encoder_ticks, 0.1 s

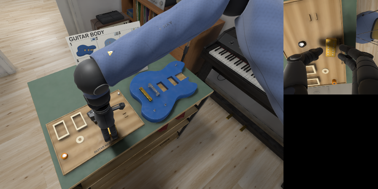R joints 111 13 -111 115 -68 12 14, 619 74 72, 0 0 -100, -100 7 0, 48, tips 0 -36 176, 15 35 178, -15 34 178. Torso joints 637. Base. Camera 328 86 699, 51 -30 -81, -44 -90 5
3315,2195,791,3352,1278,2187,2209,48,0,-36,176,15,35,178,-15,34,178,637,0,0,2048

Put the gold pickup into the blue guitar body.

3310,2195,788,3351,1279,2182,2205,48,0,-36,176,15,35,178,-15,34,178,637,0,0,2048
